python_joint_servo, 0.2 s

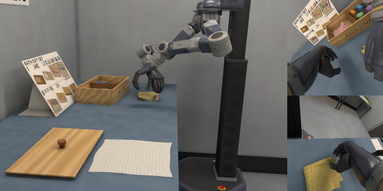R joints -21 50 -50 54 68 -87 -78, 348 168 62, 3 -8 -100, -74 67 -8, 30, tips 15 24 124, 21 70 125, 4 70 126, -12 71 121, -28 72 109. L joints 91 70 -113 115 37 -49 43, 416 313 108, 0 0 -100, -100 -1 0, 35, tips 15 -22 125, 21 -72 125, 4 -72 125, -13 -73 122, -27 -75 109. Torso joints 636. Base. Camera 268 1873 475, 9 -96 -26, -100 -10 2
right.servo_j([-0.368, 0.869, -0.868, 0.948, 1.184, -1.514, -1.365])
right.gripper.move(0.030)
right.move_thumb(0.015, 0.024, 0.124)
right.move_index(0.021, 0.070, 0.125)
right.move_middle(0.004, 0.070, 0.126)
right.move_ring(-0.012, 0.071, 0.121)
right.move_little(-0.028, 0.072, 0.109)
left.servo_j([1.587, 1.229, -1.974, 2.015, 0.645, -0.857, 0.757])
left.gripper.move(0.035)
left.move_thumb(0.015, -0.022, 0.125)
left.move_index(0.021, -0.072, 0.125)
left.move_middle(0.004, -0.072, 0.125)
left.move_ring(-0.013, -0.073, 0.122)
left.move_little(-0.027, -0.075, 0.109)
torso.move(0.636)
base.move(0.000, 0.000, 0.000)

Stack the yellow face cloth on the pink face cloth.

right.servo_j([-0.299, 0.831, -0.845, 1.036, 1.164, -1.506, -1.268])
right.gripper.move(0.032)
left.move_thumb(0.015, -0.021, 0.125)
